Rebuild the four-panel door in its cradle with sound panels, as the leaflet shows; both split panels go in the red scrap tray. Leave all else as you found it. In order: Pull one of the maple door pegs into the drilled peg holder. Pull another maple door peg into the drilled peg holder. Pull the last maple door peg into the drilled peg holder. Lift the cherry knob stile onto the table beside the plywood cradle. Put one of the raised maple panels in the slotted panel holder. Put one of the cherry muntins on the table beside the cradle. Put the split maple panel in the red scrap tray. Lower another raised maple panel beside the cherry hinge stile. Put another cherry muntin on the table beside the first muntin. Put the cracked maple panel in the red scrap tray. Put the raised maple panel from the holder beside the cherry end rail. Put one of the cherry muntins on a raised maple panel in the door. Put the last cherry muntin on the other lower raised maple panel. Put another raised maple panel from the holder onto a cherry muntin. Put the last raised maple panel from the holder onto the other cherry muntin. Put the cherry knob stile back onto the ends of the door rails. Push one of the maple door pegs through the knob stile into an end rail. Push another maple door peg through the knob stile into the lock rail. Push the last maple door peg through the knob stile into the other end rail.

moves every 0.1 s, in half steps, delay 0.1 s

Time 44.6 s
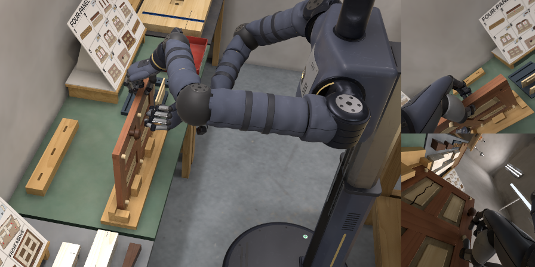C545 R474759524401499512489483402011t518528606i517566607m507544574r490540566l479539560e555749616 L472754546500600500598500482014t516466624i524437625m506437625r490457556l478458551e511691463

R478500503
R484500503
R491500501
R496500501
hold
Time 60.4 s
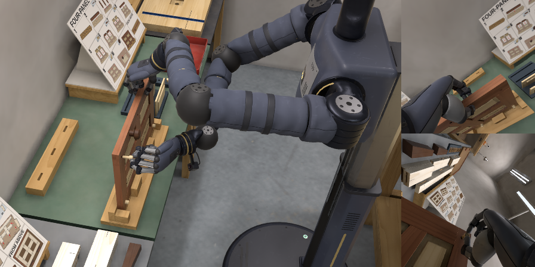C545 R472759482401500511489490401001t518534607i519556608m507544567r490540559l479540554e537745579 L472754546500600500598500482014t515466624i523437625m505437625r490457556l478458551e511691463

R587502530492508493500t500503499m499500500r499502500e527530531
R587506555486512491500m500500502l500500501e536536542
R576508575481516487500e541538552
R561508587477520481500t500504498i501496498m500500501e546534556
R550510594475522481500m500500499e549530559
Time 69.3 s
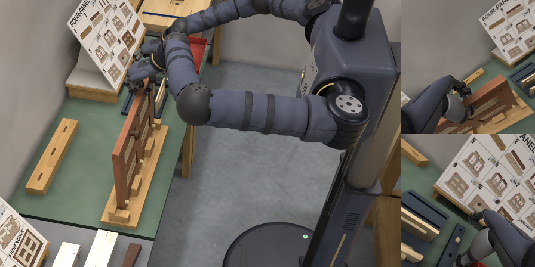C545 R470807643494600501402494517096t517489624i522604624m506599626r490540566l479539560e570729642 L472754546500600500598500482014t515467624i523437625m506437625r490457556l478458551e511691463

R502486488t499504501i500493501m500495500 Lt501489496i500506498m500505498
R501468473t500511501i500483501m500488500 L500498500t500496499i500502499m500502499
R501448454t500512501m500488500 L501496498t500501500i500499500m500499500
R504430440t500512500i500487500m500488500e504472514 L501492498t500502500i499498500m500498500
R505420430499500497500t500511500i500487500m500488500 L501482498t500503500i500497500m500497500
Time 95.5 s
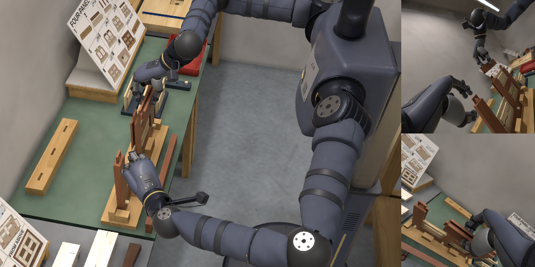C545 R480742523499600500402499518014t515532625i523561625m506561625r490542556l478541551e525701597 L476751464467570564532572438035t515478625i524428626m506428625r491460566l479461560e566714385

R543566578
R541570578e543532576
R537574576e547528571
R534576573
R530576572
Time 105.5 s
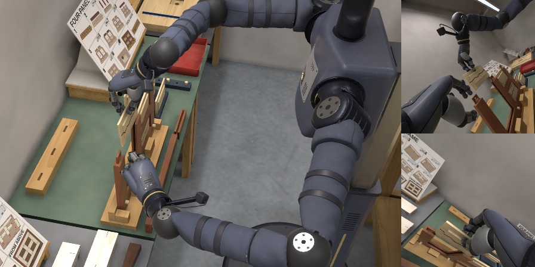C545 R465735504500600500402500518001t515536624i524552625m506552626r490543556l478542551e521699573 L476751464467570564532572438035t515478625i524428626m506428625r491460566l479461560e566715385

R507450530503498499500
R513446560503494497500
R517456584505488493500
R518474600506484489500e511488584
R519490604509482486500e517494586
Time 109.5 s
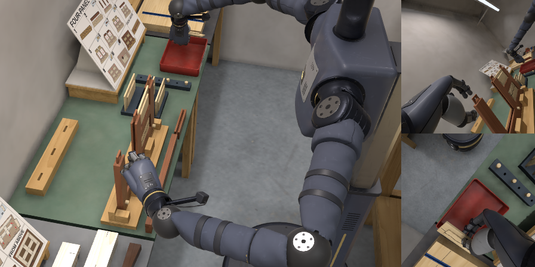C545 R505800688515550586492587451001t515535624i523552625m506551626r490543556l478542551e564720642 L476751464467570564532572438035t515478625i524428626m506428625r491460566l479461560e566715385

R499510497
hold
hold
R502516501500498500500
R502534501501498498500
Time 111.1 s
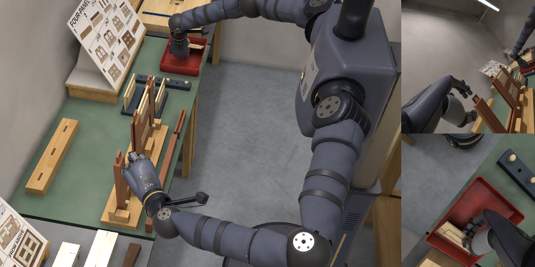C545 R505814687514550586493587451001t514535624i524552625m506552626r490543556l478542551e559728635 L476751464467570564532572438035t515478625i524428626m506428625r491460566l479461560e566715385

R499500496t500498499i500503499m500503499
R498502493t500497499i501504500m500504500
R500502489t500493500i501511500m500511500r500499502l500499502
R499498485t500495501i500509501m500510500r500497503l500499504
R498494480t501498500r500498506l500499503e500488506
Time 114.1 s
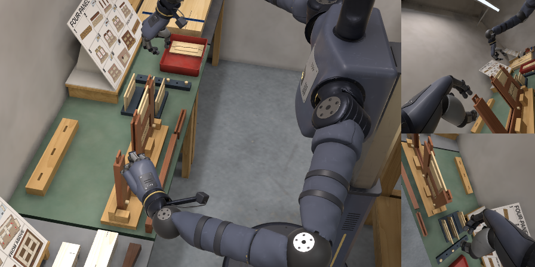C545 R483748593524593528408531475020t515529624i523564625m506565625r490540566l479539560e553706638 L476751464467570564532572438035t515478625i524428626m506428625r491460566l479461560e566715385

R482470407485530518500
R480474406485528520500
R480482406486528521500e457500453
R481492402487530519500
R481502402487528519500
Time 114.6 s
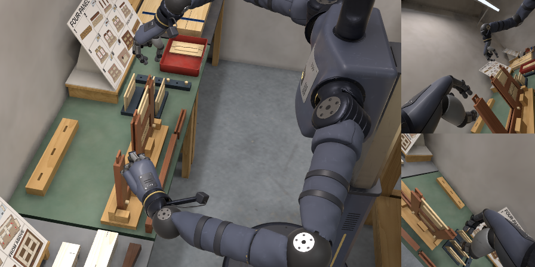C545 R476741564510599509400510502020t515529624i523564625m506565625r490540566l479539560e539707624 L476751464467570564532572438035t515478625i524428626m506428625r491460566l479461560e566715385

R481528413488522515500
R484550429492516512500
R492554457495510507500
R497552484
R501556498e506522500
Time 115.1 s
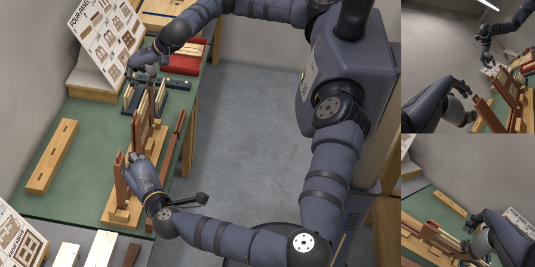C545 R472749545500600500402500517020t515529624i523564625m506565625r490540566l479539560e533713613 L476752464467570564532572438035t515478625i524428626m506428625r491460566l479461560e566715385

R502560501e508522503
R501548503
R500534500
R500516500
hold
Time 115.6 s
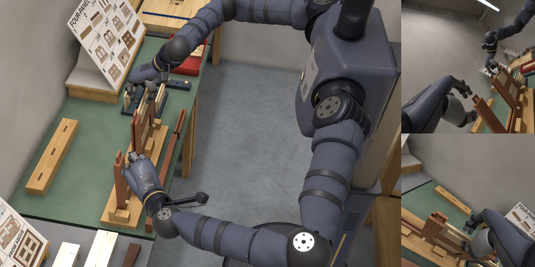C545 R472763545500600500402500518020t515529624i523564625m506565625r490540566l479539560e535719613 L476751464467570564532572438035t515478625i524428626m506428625r491460566l479461560e566715385

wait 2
L500500500
Rt500504500i500496500m500495500
hold
Ri500495500m500495500
Rt500503500i500495500m500494500
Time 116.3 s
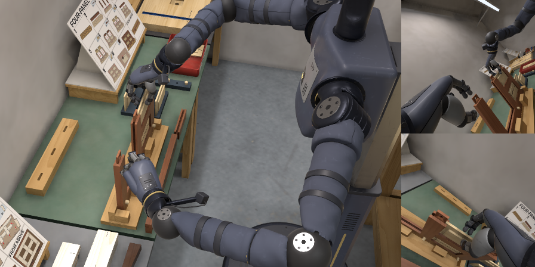C545 R472763545500600500402500517013t515532624i524561625m506560626r490540566l479539560e535719613 L476751464467570564532572438035t515478625i524428626m506428625r491460566l479461560e566715385

Rt500503500i500495500m500495500
Ri500495500m500494500
Rt500503501i500495500m500494500
Rt500503501i500495500
Rt500501500i500499500m500499499
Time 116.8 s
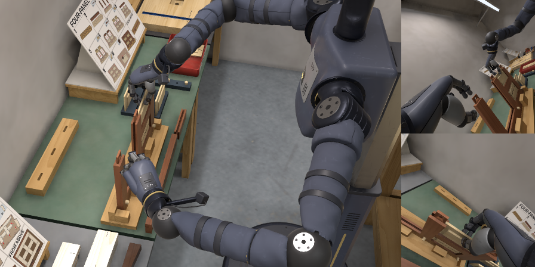C545 R472763545500600500402500517004t515535624i524555626m506554626r490540566l479539560e535719613 L476751464467570564532572438035t515478625i524428626m506428625r491460566l479461560e566715385

Rt500507497i499499499m500498498r500500499l500500499
Rt501511495i499497498m500496497r500500497l501500497
Rt501511496i499496498m499495497
R500490500t501511496i499494498m499493497r500500497
R500474500t501511497r500500497l501500498
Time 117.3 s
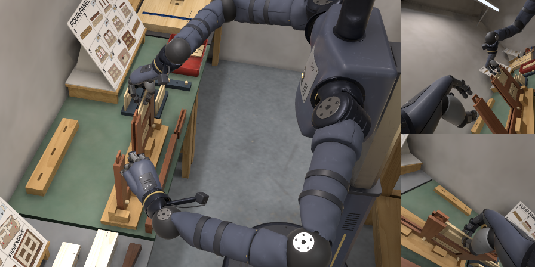C545 R472763545500600500402500517001t515537624i523553625m507553625r490540564l479539557e535719613 L476752464467570564532572438035t515478625i524428626m506428625r491460566l479461560e566715385

R500450500l500500498
R500426500i499495498r500500497l500500498
R500410500r500500497l500500498e488454498
R501406498e488448498
R501420498r500501497l500501498
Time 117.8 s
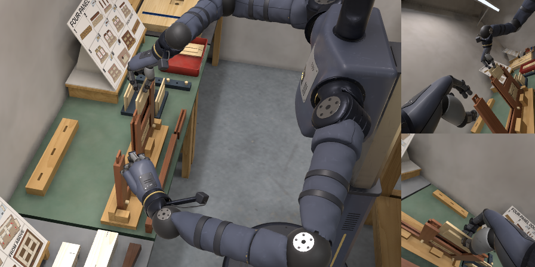C545 R472745545500600500402500517001t515536624i524553625m506553626r491540559l479539554e532709612 L476751464467570564532572438035t515478625i524428626m506428625r491460566l479461560e566715385

R502446501
R501470503
R499488502r499501499l500501499
hold
R500500500
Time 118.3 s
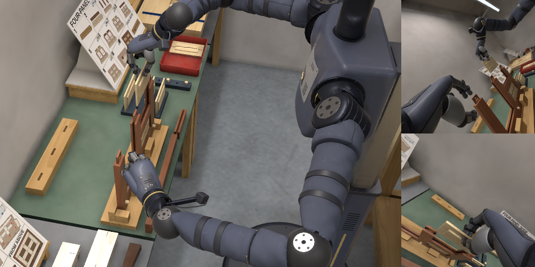C545 R472735545500600500402500517001t515536624i524553625m506552626r490541557l479541552e531706612 L476751464467570564532572438035t515478625i524428626m506428625r491460566l479461560e566715385

Rr500501499l500501499
R500490500
R501474498
R503452486501500509500
R506432464504500520500
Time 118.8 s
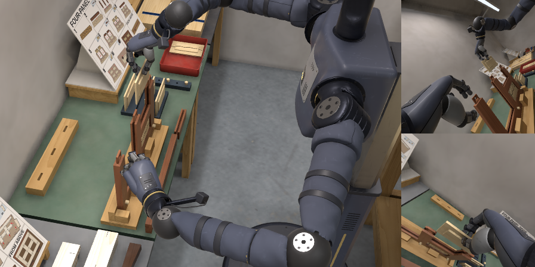C545 R472731545499600500402499518001t515536624i524553625m506552626r490542556l478542551e530703611 L476751464467570564532572438035t515478625i524428626m506428625r491460566l479461560e566715385

R507430437505500527500
R509446412506498532500e473466438
R511472396507498536500e473474425
R510496391507498536500
R509520395507498536500
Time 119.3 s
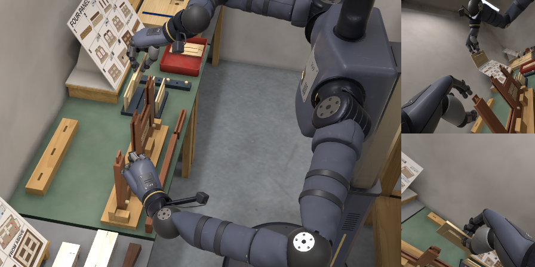C545 R473718526474596505405474516001t515536624i524553625m506552626r490542556l478542551e525696598 L476751464467570564532572438035t515478625i524428626m506428625r491460566l479461560e566715385

R509544401507500536500
R508562422506500532500e492530425
R505572449504498525500e498532451
R505566474502498518500
R503548492
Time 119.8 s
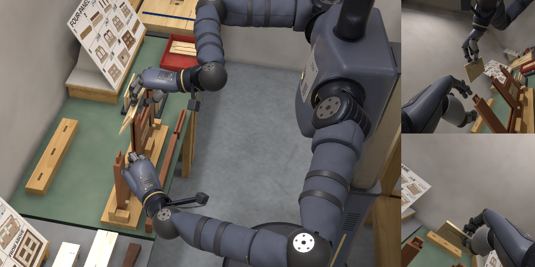C545 R473732502445583510418444512001t515537624i524553625m506552626r490542556l478542551e522704575 L476751463467569564532572438035t515478625i524428626m506428625r491460566l479461560e566715385

R502526501
hold
hold
R500498500
hold
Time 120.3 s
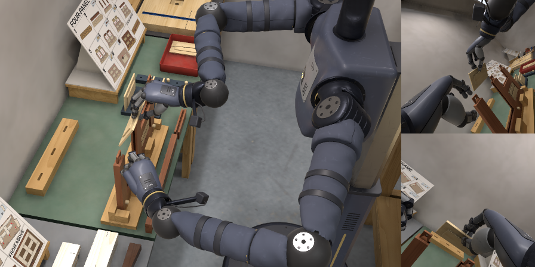C545 R474737502443582510419443512001t515537624i524553625m506552626r490542556l478542551e522706575 L476751464467570564532572438035t515478625i524428626m506428625r491460566l479461560e566715385

hold
hold
hold
R500506500
R499514502503500499500
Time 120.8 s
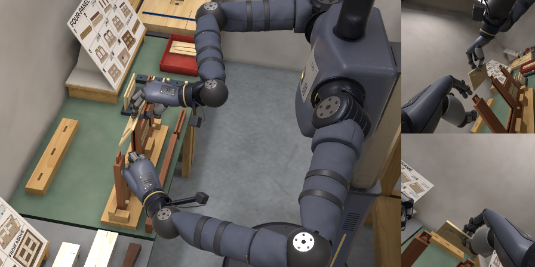C545 R473738502444582510419443512001t515537624i524553625m506552626r490542556l478542551e522707575 L476751464467570564532572438035t515478625i524428626m506428625r491460566l479461560e566715385

R499526502
R497536501
R499534502e501510496
R500524500e501506498
R502514501
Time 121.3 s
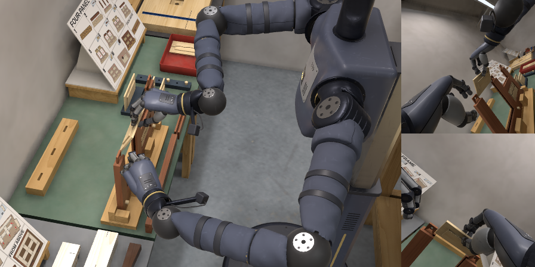C545 R473745502444582511419443512001t515537624i524553625m506552626r490542556l478542551e522710575 L476752464467570564532572438035t515478625i524428626m506428625r491460566l479461560e566715385

R502510501
R500506500
R501504498
R504502499
R506500502
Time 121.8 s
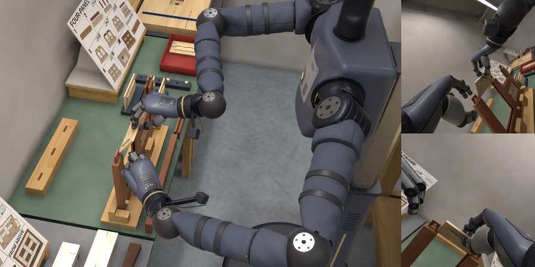C545 R473747502444582511419443512001t515537624i524553625m506552626r490542556l478542551e522711574 L476751464467570564532572438035t515478625i524428626m506428625r491460566l479461560e566715385

R504496501498500495500t501512496i499496499m500495498r500501500
R502494501498500489500
R495492502496500480500
R489492502496500475500
R482492504495500471500
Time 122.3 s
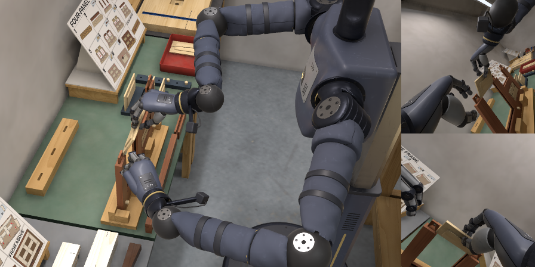C545 R473746502454588509413453513001t516537624i524553626m507553626r490543556l478542551e522711576 L476751464467570564532572438035t515478625i524428626m506428625r491460566l479461560e566715385

R477492505496500469500
R475494504495500471500e499486504
R475496504495500473500
R475496504494500475500
R477500505495500479500
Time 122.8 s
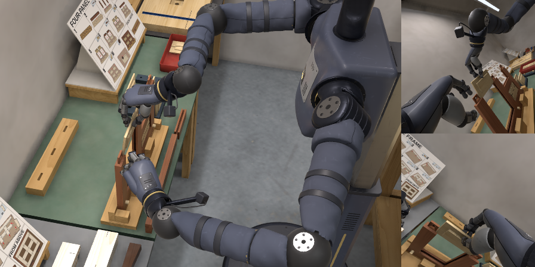C545 R467745503482598504403481515001t516537624i524553626m507553626r490543556l478542551e522708576 L476751464467570564532572438035t515478625i524428626m506428625r491460566l479461560e566715385

R480502504497500484500
R484504503498500487500
R491500501498500493500
R497500501499500497500
hold
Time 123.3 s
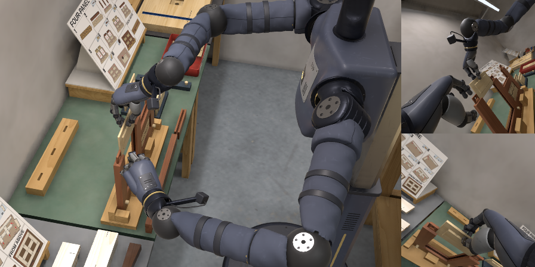C545 R464746504492600502401492515001t516537624i524553626m507553626r490543556l478542551e522708575 L476752464467570564532572438035t515478625i524428626m506428625r491460566l479461560e566715385

hold
Ri499495498m499494496
hold
R502508501
R502524501
R499546502
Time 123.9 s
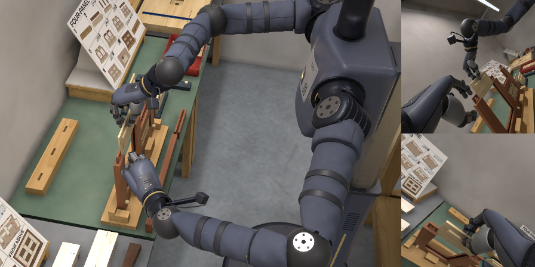C545 R464748504492600502401492515001t515537624i524553626m506553625r490543556l478542551e522710575 L476751464467570564532572438035t515478625i524428626m506428625r491460566l479461560e566715385

R499568502e504530499
R500580500e507536498
R500586500e510540497
R502588501e510542495
R502588501e513544494
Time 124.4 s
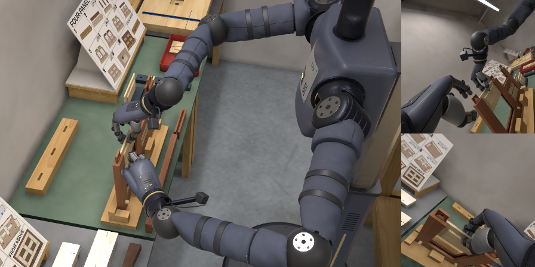C545 R464766504492600502401492515001t516537624i524553626m506553625r490543556l478542551e524717574 L476751464467570564532572438035t515478625i524428626m506428625r491460566l479461560e566715385

R502578501e511538491
R502564501
R500548500
R500532500
R500518500
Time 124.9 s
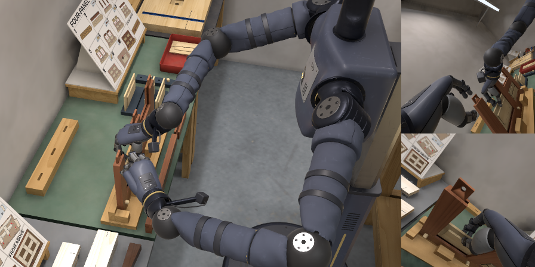C545 R464786504492600502401492515001t515537624i524553626m506553625r490543556l478542551e527728572 L476751464467570564532572438035t515478625i524428626m506428625r491460566l479461560e566715385

R502512501
hold
hold
hold
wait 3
R499498502
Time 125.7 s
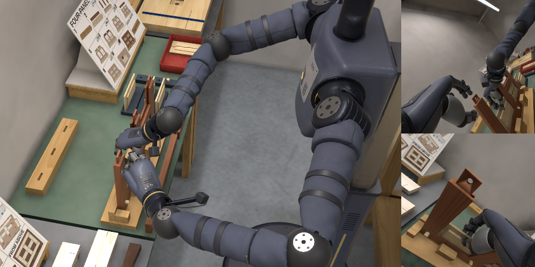C545 R464788504492600502401492515001t515537624i524553626m506553625r490543556l478542551e527729572 L476751464467570564532572438035t515478625i524428626m506428625r491460566l479461560e566715385

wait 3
Rt500506498i499498499m500497499
R500498500t499500500i500499500m500499500
R500496500t500498500i500502500m500502500
R500492500t500497500i500503500m500503500
R502480501t500497500i500504500m500504500
R502462501t500493500i500510500m500510500r500499502l500499501
R500434500t500488500i500514500m500515500r500500504l501498505e487466508
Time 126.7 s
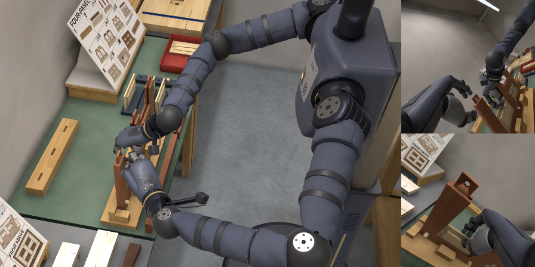C545 R464785504492600502401492515009t515533624i524557626m506557626r490543556l478542551e527727573 L476751464467570564532572438035t515478625i524428626m506428625r491460566l479461560e566715385

R500410500t500491500r500499504l500499503e484452509
R500394500m500507500r500498506l501499506e484448509
R502390501r500498505l500499504e485446506
R501390503r500499504e487442506
R501392509l500500502
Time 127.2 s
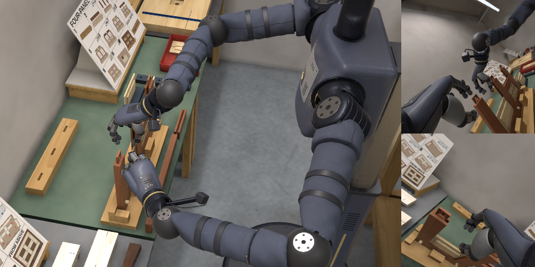C545 R464759504492600502402492515032t515523624i524570626m506570626r490540564l478540558e523712575 L476751464467570564532572438035t515478625i524428626m506428625r491460566l479461560e566715385

R506400532501500498500r500500502
R510412556499502496500l501500501
R514436583498502493500
R516462599498502493500
R518490608e522498596
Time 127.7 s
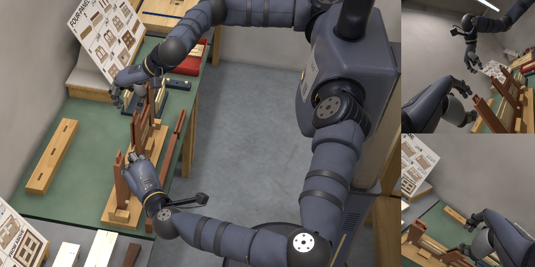C545 R467737515494600502401494516032t515523624i524570626m506570626r490540566l479539559e523704586 L476751464467569564532572439035t515478625i524428626m506428625r491460566l479461560e566715385

R518514606499502496500e530510597
R518540595498502493500e535524588
R515562579498500493500e536530574
R508568551499500496500e529536546
R502564524e518534521
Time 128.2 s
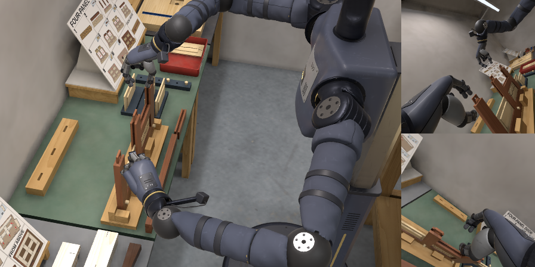C545 R472743542499600500401499517032t515523624i524570626m506570626r490540566l479539559e531708610 L476751464467570564532572438035t515478625i524428626m506428625r491460566l479461560e566715385

R502564507e510528508
R502568501
R500582500
R500598500
R500596500
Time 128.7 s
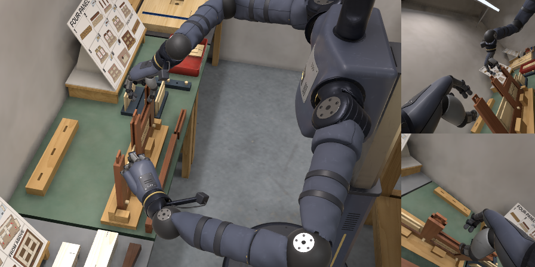C545 R472765545500600500402500517032t515523624i524570626m506570626r490540566l479539559e535721613 L476751464467570564532572438035t515478625i524428626m506428625r491460566l479461560e566715385

R500582500
R500558500e508522496
R503536499500500500500
R502516501
hold
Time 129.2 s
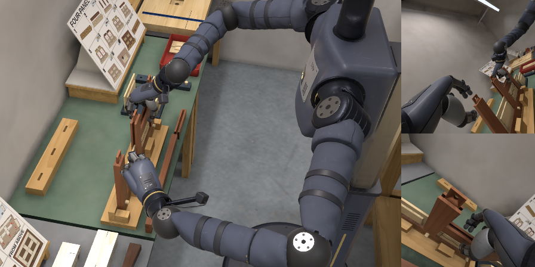C545 R472782545500600500402500517032t515523624i524570626m506570626r490540566l479539559e537727611 L476751464467570564532572438035t515478625i524428626m506428625r491460566l479461560e566715385

hold
hold
Rt500504500i500495500m500495500
Rt500505500i500494500m500494500
Rt500505500i500494500m500494500
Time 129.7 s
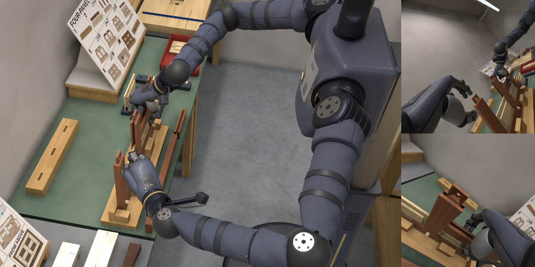C545 R472782545500600500402500517028t515525624i524568626m506568626r490540566l479539559e537727612 L476751464467570564532572438035t515478625i524428626m506428625r491460566l479461560e566715385

Rt500505500i500494500m500494500
Rt500504500i500494500m500494500
R500500500t500504500i500494500m500494500
Rt500500499i500498500m500498500
Rt500505499i499497499m500498499r500500499
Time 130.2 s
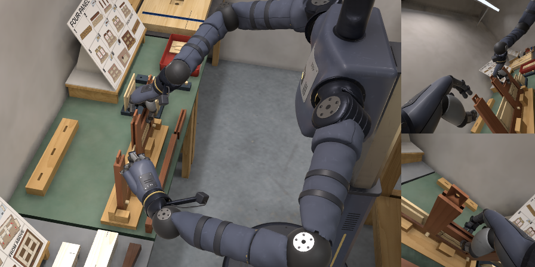C545 R472782545500600500402500517016t515528624i524560626m507560626r490540566l479539559e537727611 L476751464467570564532572438035t515478625i524428626m506428625r491460566l479461560e566715385

Rt501510497i499496498m499497497r500500497l500500498
Rt501513497i499495498m499495497
R500498500r500500497l501500497
R500482500t501512497i499494498m500494498r500500497
R500462500l501500498
R500436500r500500497l500500498
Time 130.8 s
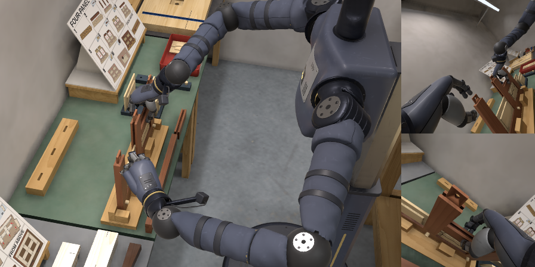C545 R472781545500600500402500517014t515531624i524560626m506560625r490540562l479539556e537727612 L476751464467570564532572438035t515478625i524428626m506428625r491460566l479461560e566715385

R500412500e487458506
R500398500r500500497l500500498e485448506
R500392500e486448504
R502392501r500501498l500501498e487446502
R506396508
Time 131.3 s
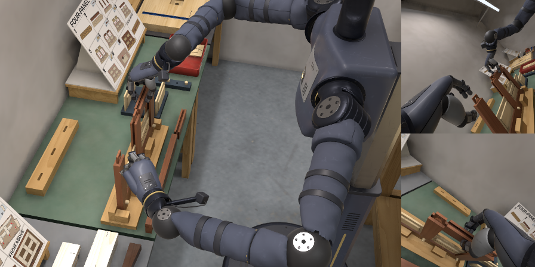C545 R472757545500600500402500517014t515531624i524560625m506560625r491540559l479540554e534716613 L476751464467570564532572438035t515478625i524428626m506428625r491460566l479461560e566715385

R517418538
R529448569r499501499l500501499
R539486590
R543518595
R541542590r500501499l500501499e573512576
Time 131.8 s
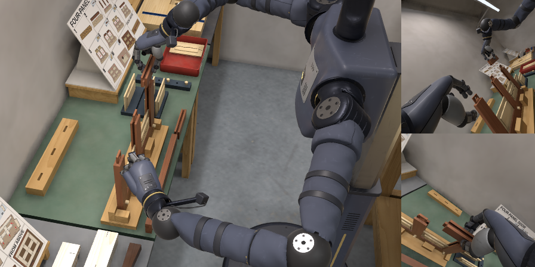C545 R478740558500600500402500517014t515531624i524560625m506560625r490542557l478541552e540708624 L476751464467569564532572439035t515478625i524428626m506428625r491460566l479461560e566715385

R538552585
R536560578
R535566576
R533572575
R533576571
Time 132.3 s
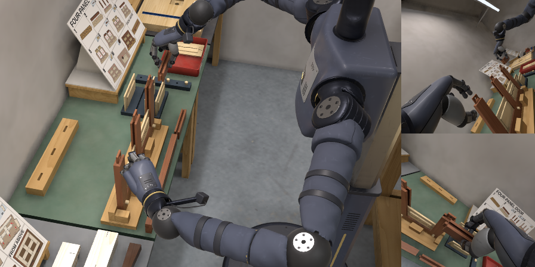C545 R488754581500600500402500517014t515531624i524560625m506560625r490542556l478542551e561712642 L476751464467569564532572438035t515478625i524428626m506428625r491460566l479461560e566715385

R530580567
R527582562
R526584560
R525588555e542504513
R525592551e531502509
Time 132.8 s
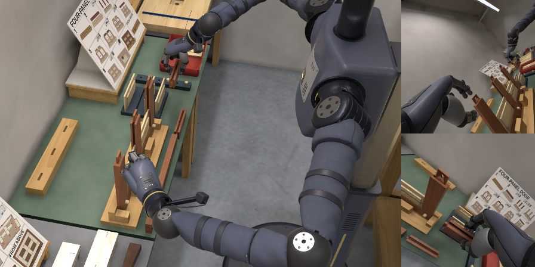C545 R497777599500600500402500517014t515531624i524560625m506560625r490542556l478542551e579715650 L476751464467570564532572438035t515478625i524428626m506428625r491460566l479461560e566715385

R522594548
R518596540
R514598528
R507592515
R502580505
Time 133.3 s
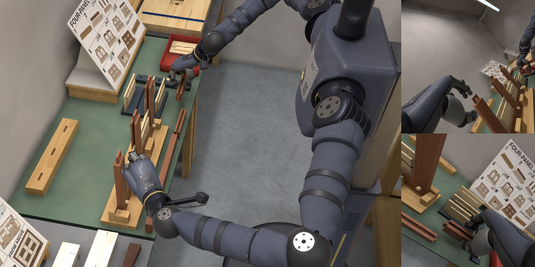C545 R502803611500600500402500517014t515531624i524560625m506560625r490542556l478542551e585719650 L476751464467570564532572438035t515478625i524428626m506428625r491460566l479461560e566715385

R500556500
R501534498
R500518500
R500510500
R499504502
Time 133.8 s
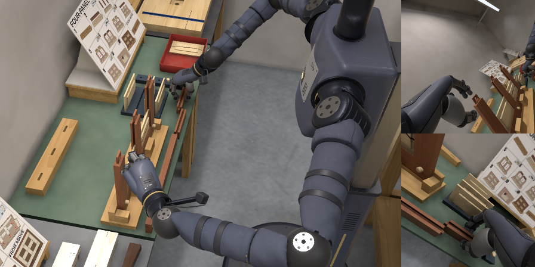C545 R502818611500600500402500517014t515531624i524560625m506560625r490542556l478542551e583727647 L476751464467570564532572438035t515478625i524428626m506428625r491460566l479461560e566715385

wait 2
R500500500t500506499i500497499m500497499
R500498500t501500500i500500501m500499500
Rt500499500i500502500m500502500
R500494500t500497500i500503500m500503500
R500480500t500497499i500504499m500504499
R500460500t500493500i500509500m500509500r500499502l500499501
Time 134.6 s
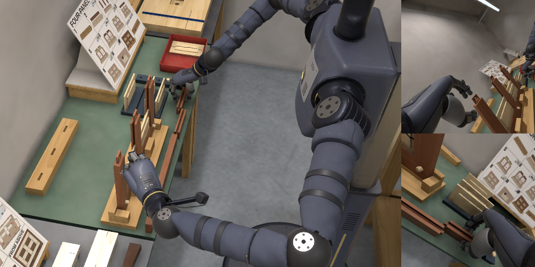C545 R502816612500600500402500518020t515527624i524563626m506563625r490542556l478542551e583726648 L476751464467570564532572438035t515478625i524428626m506428625r491460566l479461560e566715385

R500434494t500496500r500497503l501498505
R501412485i500505500m500505500r500498506l500499503
R500402468l501498505e502458513
R500404451r500500503l500499504
R494408439r500500502
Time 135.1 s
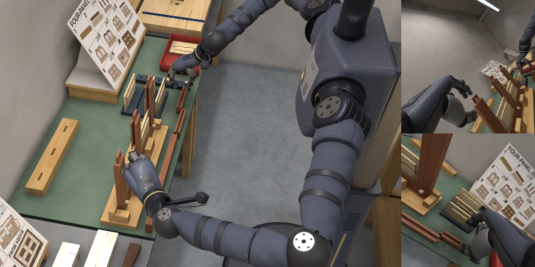C545 R502795607499600500402499518032t515523624i524570625m506570625r490540562l478540556e585718651 L476751464467570564532572438035t515478625i524428626m506428625r491460566l479461560e566715385

R490414431r500500502
R484418429r500500502l501500501
R481420426r500500502l501500501
R476422422r500500502
R473426421e420498462
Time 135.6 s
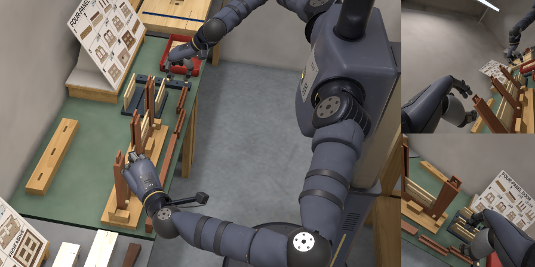C545 R498770585500600500402500517032t515523624i524570625m506570625r490540565l479539559e571717646 L476751464467570564532572438035t515478625i524428626m506428625r491460566l479461560e566715385

R466430421e415494453
R462434419e413490446
R456438419
R452442418
R446448418
